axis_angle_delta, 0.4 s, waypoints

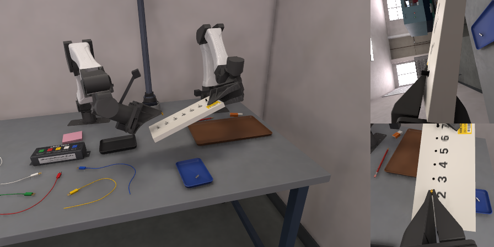R 430 41 174, -19 84 -51, 91 34 23, 4. L 438 218 182, 87 -49 -12, 7 35 -93, 16. Camera 1145 51 469, -89 10 -44, 13 99 -4

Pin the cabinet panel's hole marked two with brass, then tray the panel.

right position: -0.4 0.2 -1.8; rotation: -0.72 -0.64 -0.27 2.2; gripper: 0.0
left position: 0.0 0.0 0.0; rotation: -0.13 -0.03 -0.99 0.1; gripper: 0.6
